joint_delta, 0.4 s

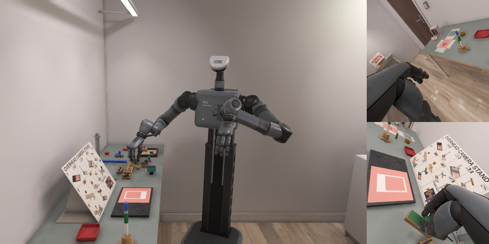R joints -26 47 3 131 21 -68 44, 423 -405 150, 0 1 -100, 94 -34 0, 8, tips 17 34 123, 24 58 125, 6 58 124, -14 43 57. L joints 43 50 -34 120 41 -93 56, 583 151 337, 0 0 -100, -100 0 0, 96, tips 17 13 122, 29 -106 123, 6 -107 125, -18 -107 121. Torso joints 744. Base. Camera 1792 395 716, -92 -34 -20, -35 94 3

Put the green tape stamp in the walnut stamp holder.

R496500505503502501498492t501507498i500496499m500497499r500500500 L501500500505500496503500 B501500479
